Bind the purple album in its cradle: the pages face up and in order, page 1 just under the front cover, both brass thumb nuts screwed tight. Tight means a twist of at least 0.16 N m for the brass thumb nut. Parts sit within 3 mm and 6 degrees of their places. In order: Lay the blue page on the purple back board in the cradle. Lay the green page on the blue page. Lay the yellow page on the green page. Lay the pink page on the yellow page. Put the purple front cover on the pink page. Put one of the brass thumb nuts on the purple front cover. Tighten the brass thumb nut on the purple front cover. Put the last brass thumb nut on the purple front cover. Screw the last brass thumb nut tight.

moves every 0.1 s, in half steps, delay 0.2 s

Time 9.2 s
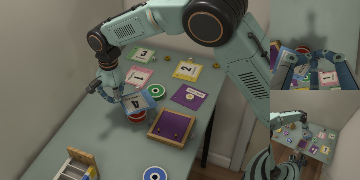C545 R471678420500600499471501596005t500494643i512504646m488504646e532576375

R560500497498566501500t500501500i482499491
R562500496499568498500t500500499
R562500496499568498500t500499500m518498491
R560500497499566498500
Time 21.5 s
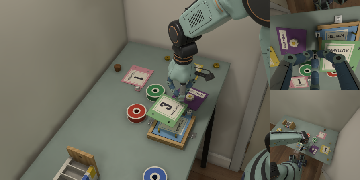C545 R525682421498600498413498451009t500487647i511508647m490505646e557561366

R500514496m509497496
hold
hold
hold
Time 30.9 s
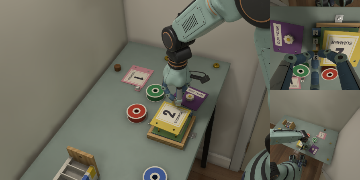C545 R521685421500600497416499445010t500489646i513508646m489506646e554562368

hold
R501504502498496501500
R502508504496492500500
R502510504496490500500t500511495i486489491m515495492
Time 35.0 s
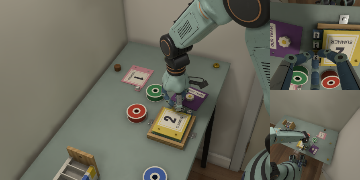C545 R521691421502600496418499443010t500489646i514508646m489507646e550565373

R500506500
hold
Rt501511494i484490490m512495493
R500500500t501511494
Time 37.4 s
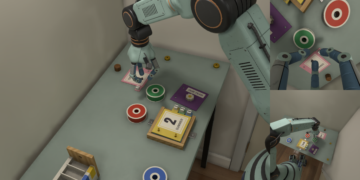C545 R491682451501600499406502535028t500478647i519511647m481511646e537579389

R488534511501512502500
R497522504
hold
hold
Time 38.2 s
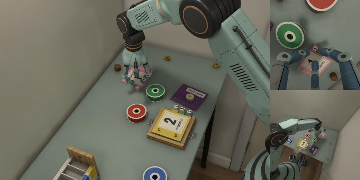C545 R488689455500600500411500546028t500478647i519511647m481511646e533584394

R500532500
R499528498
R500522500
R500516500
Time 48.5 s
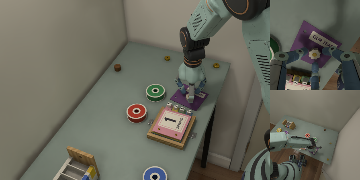C545 R536697438501600499580499439039t500473647i524514646m476514646e551568383

hold
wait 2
Rt500505500i496498500m503498500
hold
Rt500505500m503498500
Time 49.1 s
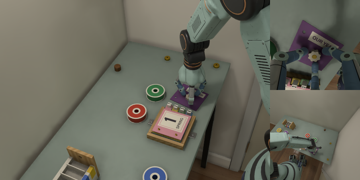C545 R536699437501600500580499439039t500473647i524514646m476514646e551569384

Rt500505500i496498500m503498500
Rt500505500i496498500m503498500
Rt500503500i496498500m504498500
Ri499499500m501499500
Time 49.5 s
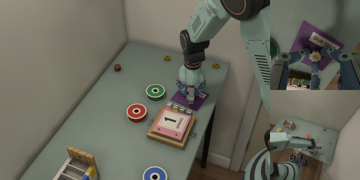C545 R536698437501600500580499439030t500478647i520512646m479512646e551569384

Rt500507497i492495496m508495496
Rt500513494i485491492m515491492
Rt500516492i481489489m519489489
R500494500i482490490m518489490
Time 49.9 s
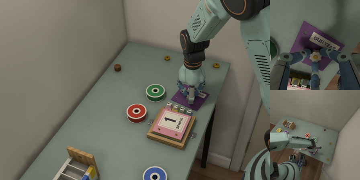C545 R536698437501600500580499439025t500481647i518510646m481511646e551569384

R500484500
R499466498500496500500t500514493
R496448493500492500500
R490436482500478500500
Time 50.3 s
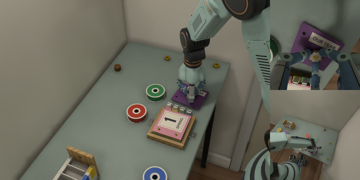C545 R536695437501600500580499440024t500482646i518510646m481512646e552567382

R484434470500456500500
R479446461500442500500
R479464457500436500500
R479478457500434500500
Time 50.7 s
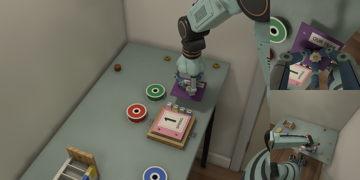C545 R533681432500600500594500466024t500482646i518510646m481512646e557562370

R478488460498436501500i482492490m517488490
R477494458497436499500
R477498458499434498500
R479500457500434500500
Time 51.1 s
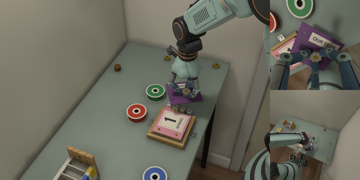C545 R528678422501600500599499515024t500482646i517510646m481511646e559560363

R479504457498434501500
R477506458498436501500
R479508457500436500500
R481512460500440500500
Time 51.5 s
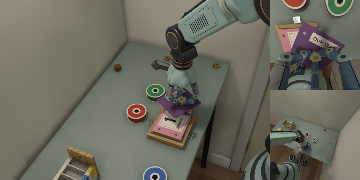C545 R523679413501600500579499561024t500482646i517510645m481511646e560559359

R482516467498448501500
R487522475498460501500
R491528484500474500500
R495526491500486500500
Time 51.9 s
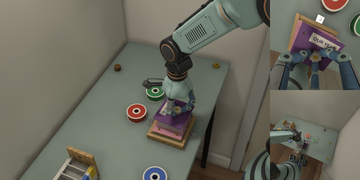C545 R519682406501600500552499585024t500482646i517510645m481511646e560559358

hold
hold
hold
R498504496500502500500
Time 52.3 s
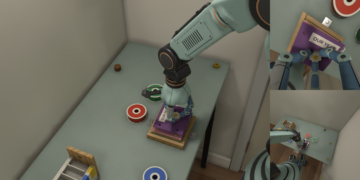C545 R518686405501600500544499590024t500482646i517510645m481511646e557560359

R496508497497504499500
R496508497497506499500
R497508499
R499508498
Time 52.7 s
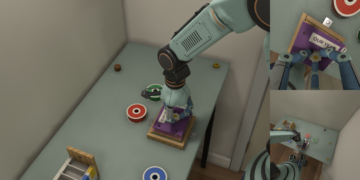C545 R518687404501600499546500589024t500482646i517510645m481511646e557560360

R500506500i482493491m518488490
R500506500
R500508500
R500510500
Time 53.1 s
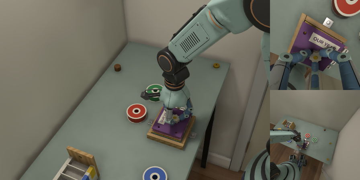C545 R518688404501600499547500588024t500482646i517510645m481511646e555561361

R500510500
R500510500
R500510500
R500508500
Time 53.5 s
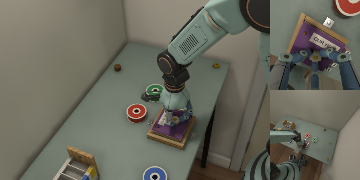C545 R518691404501600499547500588024t500482646i517511646m480511646e554561362

Rt500513494i483490491
hold
hold
R498504501
R498504501502498499500
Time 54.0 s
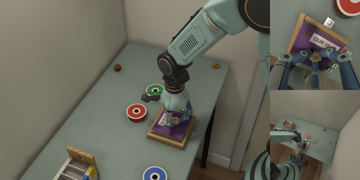C545 R518691404501600499547501588024t500482645i517511646m480511646e554561363

hold
R501500497500498500500i483491491m519489489
hold
R503500501
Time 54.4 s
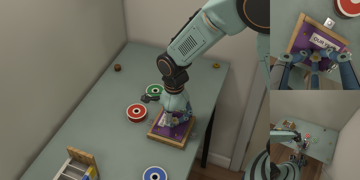C545 R517692404502600499546500589024t500482646i517510646m480511646e553562363

hold
R499500503
hold
R498500501
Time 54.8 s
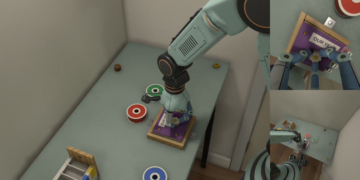C545 R518692404501600499546500589024t500482646i517510646m481511646e553562363

hold
R497500499
R499500498
R502500499
hold
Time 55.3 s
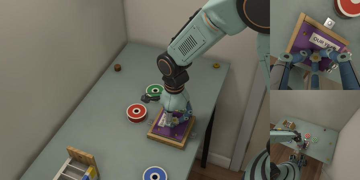C545 R517692404501600499546500589024t500482646i517510646m481511646e553562363

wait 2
R500502500t500507497i491496496m510494496
Rt500499500i499500500m501500500
Rt500498500i502501500m498501500
R500498500t500496500i503502500m497502500
R500488500t500493500i505503500m495503500
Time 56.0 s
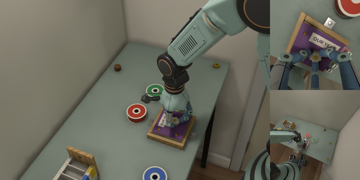C545 R518692404501600499546500589027t500480646i518511646m480512646e553562363

R502476504t500493500i505503500m495503500
R510460515500490500500m499500500
R522450531500478500500
R537456555500458500500
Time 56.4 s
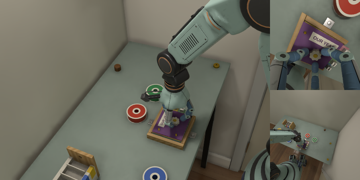C545 R518688405501600499545500589039t500473646i523514646m475515646e556560360

R549470576500440500500i500500501
R555486584500434500500
R555496584500432500500
R556500586502430499500
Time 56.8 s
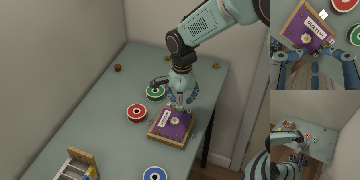C545 R527679418501600499511501599040t500472646i524514646m476514646e559560362

R555500584502432499500m499500501
R555502584502432499500
R556502586502430499500
R554502587502430499500
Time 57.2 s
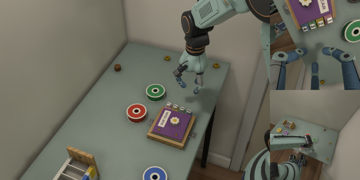C545 R539679435500600498461502592040t500472646i524514647m476514647e558562373

R553502585502432499500
R555502584502432499500
R555500584502432499500
R554504582503432501500
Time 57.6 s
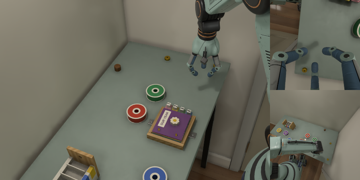C545 R551679454500600499420501560040t500472646i524514647m475514647e560566386

R553510580502432499500
R547520573502440499500
R537530559500452500500
R523538538502470499500
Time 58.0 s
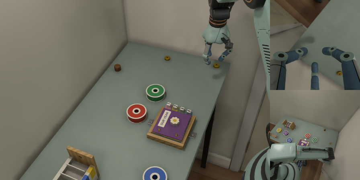C545 R563681472500600499401500514040t500472646i524514647m475514647e564573400

R511538517502486499500
R502524504
hold
hold
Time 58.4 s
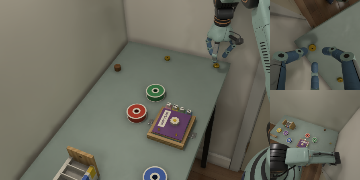C545 R568688478500600499400500494040t500472646i524514647m475514647e565577407

hold
R502512504t500501500i497498499m504498499
R505524509t500506498i491494496m510495496
R505534509t500502500i496497499m504498499
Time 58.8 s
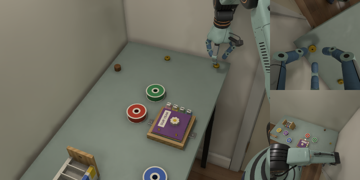C545 R568689479500600499400500495040t500472646i524514647m475514647e565578407

R504536507t500507498i491495497m509495497
R504532503t500500501i500500501m500500501
R501524502t500498501i505503502m495503502
R500518500
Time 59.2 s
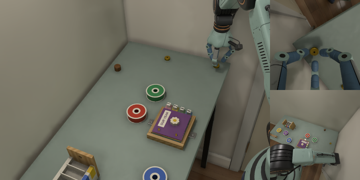C545 R569696480500600499400500495024t500478645i516509644m484509644e565581412

R500512500t500498501
hold
hold
Rt500505500i496498500m504498500
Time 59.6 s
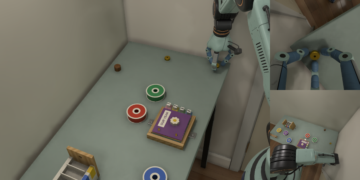C545 R569700480500600499400500495034t500474646i522512646m478513647e565582413

hold
Rt500505500i496498500
Rt500505500i496497500m504497500
Rt500505500i496498500m504498500
Rt500505500i496497500m504498500
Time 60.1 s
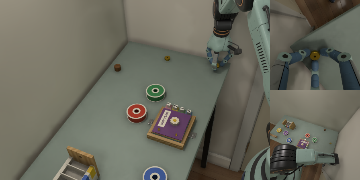C545 R569700480500600499400500495027t500479647i519511647m481511646e565582413

Rt500501499i498499499m501499499
Rt500504498i494497497m506497497
Rt500507496i490494495m510494495
Rt500508496
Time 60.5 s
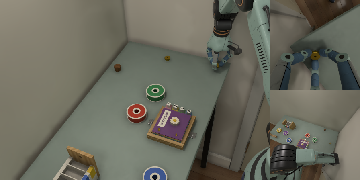C545 R569699480500600499400500495021t500482647i516509647m483510647e565582413

R500498500
R500490500t500507497
R500476500
R498456496
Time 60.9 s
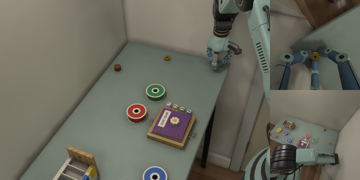C545 R569699480500600499400500495019t500483646i516509646m484509646e565582412

R493438488500496500500
R482424467500480500500
R469424444500462500500
R459444425500448500500
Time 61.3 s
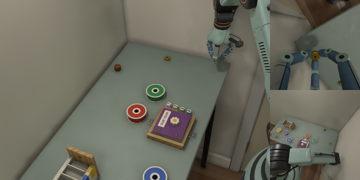C545 R567686477500600499401500488020t500483646i516509646m484509646e564575404

R452470412500440500500
R446488406500434500500
R446496406498434501500
R448500405498436501500
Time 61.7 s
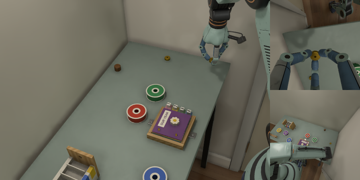C545 R557678459501600501415501447020t500483646i516509646m484509646e561566387

R449500407499436498500
R448500405499434498500
R448500405498436501500
R447500408498436501500
